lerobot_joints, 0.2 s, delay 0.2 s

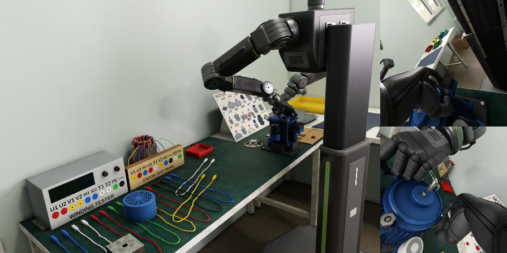R joints 34 56 -86 125 29 -33 16, 309 -82 165, 4 9 -100, 41 91 10, 10, tips 15 24 90, 15 55 92, 6 38 53, -8 35 47, -18 35 42. L joints 58 32 -113 120 66 -36 -32, 198 -15 166, -5 -7 -100, 50 86 -9, 11, tips 15 -23 90, 18 -55 91, 6 -37 56, -8 -34 50, -18 -33 45. Torso joints 870. Base. Camera -779 1151 627, 81 -50 -29, -55 -83 -8
{"right_j1.pos": 34.5, "right_j2.pos": 56.4, "right_j3.pos": -85.8, "right_j4.pos": 124.9, "right_j5.pos": 28.6, "right_j6.pos": -32.8, "right_j7.pos": 15.7, "right_grip.pos": 12, "right_thumb_x.pos": 15.1, "right_thumb_y.pos": 23.9, "right_thumb_z.pos": 90.1, "right_index_x.pos": 15.1, "right_index_y.pos": 54.8, "right_index_z.pos": 92.0, "right_middle_x.pos": 5.6, "right_middle_y.pos": 37.7, "right_middle_z.pos": 52.8, "right_ring_x.pos": -8.0, "right_ring_y.pos": 34.8, "right_ring_z.pos": 46.9, "right_little_x.pos": -18.4, "right_little_y.pos": 35.3, "right_little_z.pos": 42.4, "left_j1.pos": 57.9, "left_j2.pos": 31.7, "left_j3.pos": -112.7, "left_j4.pos": 120.5, "left_j5.pos": 66.4, "left_j6.pos": -35.7, "left_j7.pos": -32.4, "left_grip.pos": 13, "left_thumb_x.pos": 14.8, "left_thumb_y.pos": -22.6, "left_thumb_z.pos": 90.5, "left_index_x.pos": 18.5, "left_index_y.pos": -55.0, "left_index_z.pos": 91.5, "left_middle_x.pos": 5.7, "left_middle_y.pos": -36.8, "left_middle_z.pos": 56.1, "left_ring_x.pos": -8.1, "left_ring_y.pos": -34.1, "left_ring_z.pos": 49.8, "left_little_x.pos": -18.1, "left_little_y.pos": -33.1, "left_little_z.pos": 45.0, "t1.pos": 870.1, "forward.pos": 0.0, "left.pos": 0.0, "turn_left.pos": 0.0}

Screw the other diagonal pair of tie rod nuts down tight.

{"right_j1.pos": 64.1, "right_j2.pos": 48.2, "right_j3.pos": -109.6, "right_j4.pos": 110.6, "right_j5.pos": 101.7, "right_j6.pos": -33.4, "right_j7.pos": -67.1, "right_grip.pos": 12, "right_thumb_x.pos": 15.2, "right_thumb_y.pos": 24.0, "right_thumb_z.pos": 90.1, "right_index_x.pos": 15.1, "right_index_y.pos": 54.3, "right_index_z.pos": 92.1, "right_middle_x.pos": 5.6, "right_middle_y.pos": 37.4, "right_middle_z.pos": 59.4, "right_ring_x.pos": -8.0, "right_ring_y.pos": 33.8, "right_ring_z.pos": 51.9, "right_little_x.pos": -17.5, "right_little_y.pos": 33.0, "right_little_z.pos": 47.9, "left_j1.pos": 23.3, "left_j2.pos": 41.6, "left_j3.pos": -90.0, "left_j4.pos": 131.1, "left_j5.pos": 10.3, "left_j6.pos": -48.1, "left_j7.pos": 18.9, "left_grip.pos": 11, "left_thumb_x.pos": 14.6, "left_thumb_y.pos": -23.4, "left_thumb_z.pos": 90.4, "left_index_x.pos": 15.2, "left_index_y.pos": -55.7, "left_index_z.pos": 91.7, "left_middle_x.pos": 5.7, "left_middle_y.pos": -36.3, "left_middle_z.pos": 62.2, "left_ring_x.pos": -8.1, "left_ring_y.pos": -33.8, "left_ring_z.pos": 53.6, "left_little_x.pos": -17.7, "left_little_y.pos": -33.0, "left_little_z.pos": 47.3, "t1.pos": 870.1, "forward.pos": -0.2, "left.pos": 0.2, "turn_left.pos": 0.0}
